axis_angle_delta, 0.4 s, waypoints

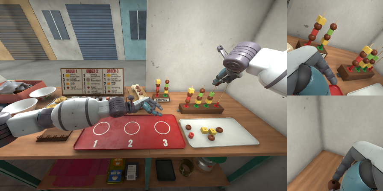R 853 -349 243, 47 18 -87, 36 -93 0, 9, tips 21 38 152, 23 79 154, 9 55 79. L 681 -5 106, -7 -89 -44, -100 6 3, 16, tips 21 -32 153, 23 -83 155, 8 -54 92. Base. Head 10 34. Camera 241 16 509, 82 14 -56, 17 -98 0

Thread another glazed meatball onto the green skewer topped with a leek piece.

right position: -0.1 0.0 -2.5; rotation: 0.18 -0.98 0.02 0.5; gripper: 0.0; thumb: 0.2 0.8 -0.2; index: 0.1 -0.7 -0.2; middle: 0.0 -0.1 0.1
left position: 0.0 0.0 0.0; gripper: 1.6; thumb: 0.0 0.0 0.0; index: 0.0 0.1 0.0; middle: 0.0 0.0 0.0
base: 0.0 0.0 0.0
